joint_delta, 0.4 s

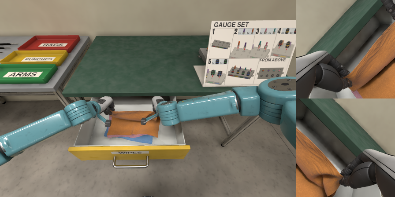R joints 87 20 -111 101 22 -68 101, 535 -39 790, 15 2 -99, 98 10 15, 0, tips 13 46 124, 22 51 126, 4 46 122. L joints 46 46 -60 112 18 -61 54, 530 183 794, 15 -3 -99, -97 18 -15, 0, tips 13 -44 124, 23 -50 126, 3 -47 124. Torso joints 259. Base. Head 0 49. Camera 166 0 1310, 66 0 -75, 0 -100 0

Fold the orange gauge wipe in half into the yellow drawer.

R470500493523488476517500t505527486i497478489m500496498 L473505482513467492536500t505473486i495522489m502507495 T501
